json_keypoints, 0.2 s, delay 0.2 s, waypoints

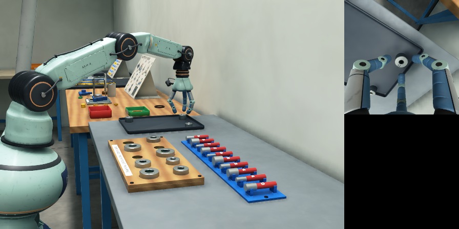R 577 335 35, 0 0 -100, 100 1 0, 52, tips 0 -34 146, 30 17 146, -29 17 146. Base. Camera 53 -1337 380, 27 94 -20, 96 -27 0
{"arm": {"points": [576.9, 335.9, 154.9, 541.2, 335.1, 34.8, 613.5, 335.6, 35.1], "thumb": [0.0, -34.2, 146.4], "index": [29.9, 17.1, 146.3], "middle": [-29.3, 16.7, 146.3]}, "base": [0.0, 0.0, 0.000]}

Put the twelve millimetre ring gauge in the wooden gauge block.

{"arm": {"points": [577.9, 335.0, 134.9, 547.7, 335.2, 15.1, 607.0, 335.5, 14.8], "thumb": [0.0, -31.8, 146.8], "index": [27.5, 15.5, 146.5], "middle": [-27.0, 16.1, 146.5]}, "base": [-0.1, -0.3, 0.000]}
